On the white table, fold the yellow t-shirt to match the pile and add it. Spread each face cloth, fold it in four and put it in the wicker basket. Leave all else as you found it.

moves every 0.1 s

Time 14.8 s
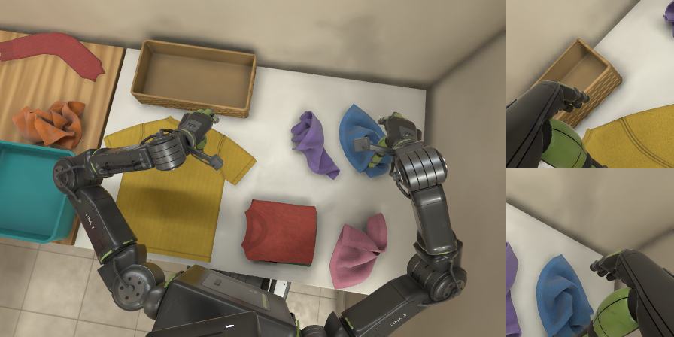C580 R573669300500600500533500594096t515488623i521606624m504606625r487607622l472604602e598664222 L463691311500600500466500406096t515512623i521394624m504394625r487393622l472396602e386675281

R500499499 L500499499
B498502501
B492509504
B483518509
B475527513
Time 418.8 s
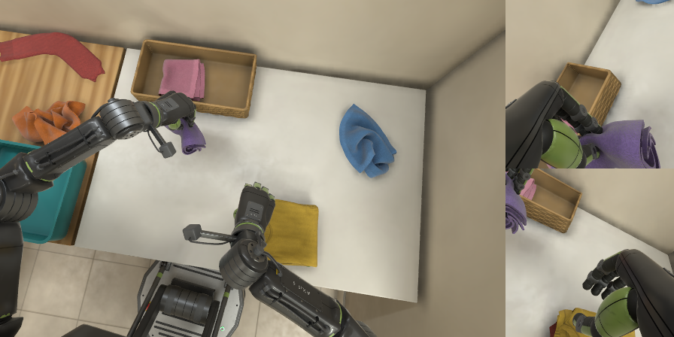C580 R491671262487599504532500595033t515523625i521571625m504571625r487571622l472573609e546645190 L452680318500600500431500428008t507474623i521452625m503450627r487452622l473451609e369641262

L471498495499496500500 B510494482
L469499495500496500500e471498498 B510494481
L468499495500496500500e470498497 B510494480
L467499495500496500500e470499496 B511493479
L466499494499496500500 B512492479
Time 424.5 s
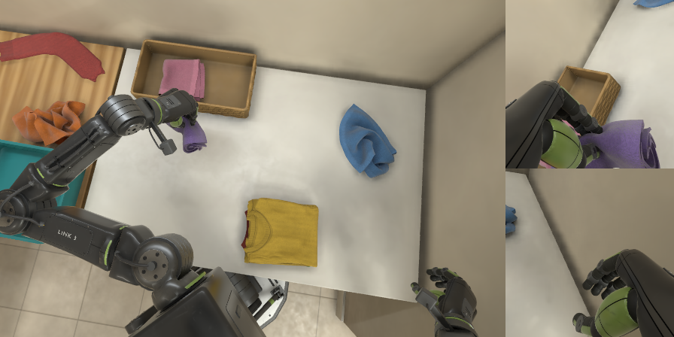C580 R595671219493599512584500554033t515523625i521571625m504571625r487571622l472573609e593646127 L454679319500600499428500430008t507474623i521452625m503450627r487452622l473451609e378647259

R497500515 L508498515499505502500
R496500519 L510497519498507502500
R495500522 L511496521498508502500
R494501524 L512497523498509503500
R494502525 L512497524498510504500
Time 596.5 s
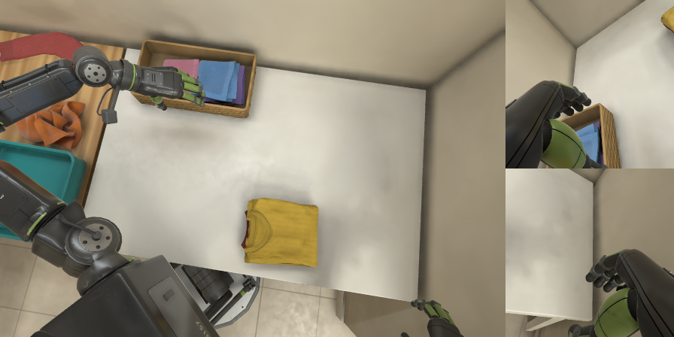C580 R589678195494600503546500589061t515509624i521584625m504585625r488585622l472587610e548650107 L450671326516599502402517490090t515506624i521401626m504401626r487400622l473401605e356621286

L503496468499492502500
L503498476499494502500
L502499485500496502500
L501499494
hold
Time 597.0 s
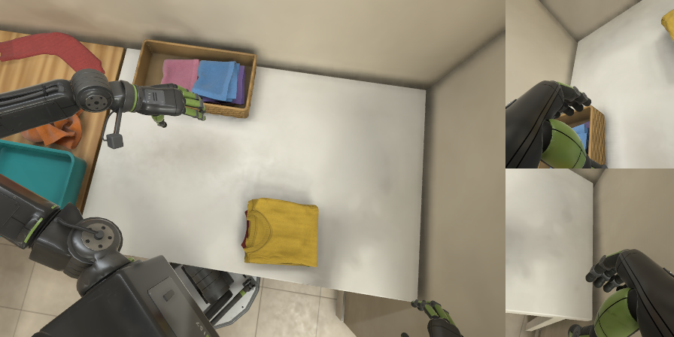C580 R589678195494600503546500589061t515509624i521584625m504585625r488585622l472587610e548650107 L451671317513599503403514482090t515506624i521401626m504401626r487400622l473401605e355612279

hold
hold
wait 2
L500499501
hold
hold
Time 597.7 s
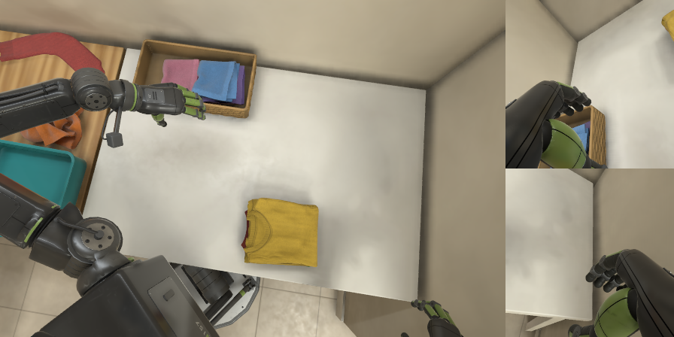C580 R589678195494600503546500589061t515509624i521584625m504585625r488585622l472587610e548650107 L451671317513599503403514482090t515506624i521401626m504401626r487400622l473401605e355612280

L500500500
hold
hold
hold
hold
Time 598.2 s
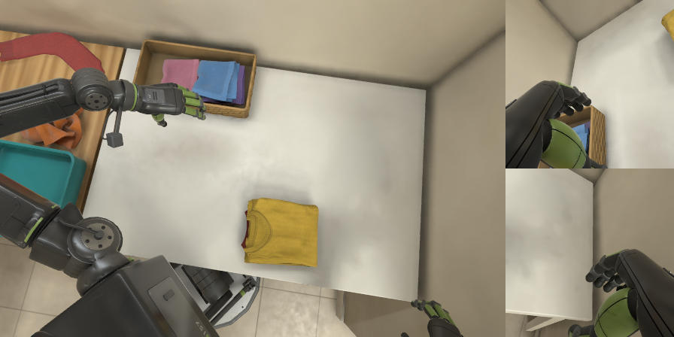C580 R589678195494600503546500589061t515509624i521584625m504585625r488585622l472587610e548650107 L451671317513599503403514482090t515506624i521401626m504401626r487400622l473401605e355612280

hold
hold
hold
hold
hold
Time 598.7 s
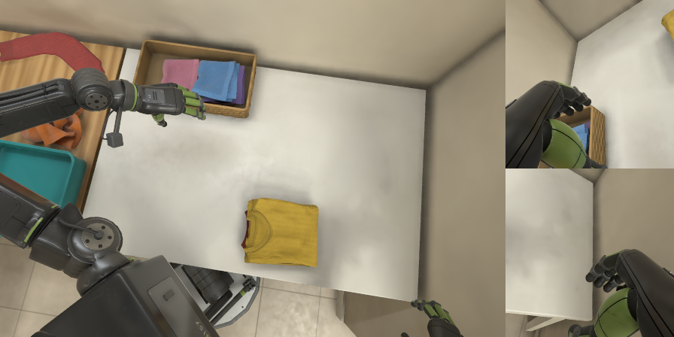C580 R589678195494600503546500589061t515509624i521584625m504585625r488585622l472587610e548650107 L451671317513599503403514482090t515506624i521401626m504401626r487400622l473401605e355612280

done
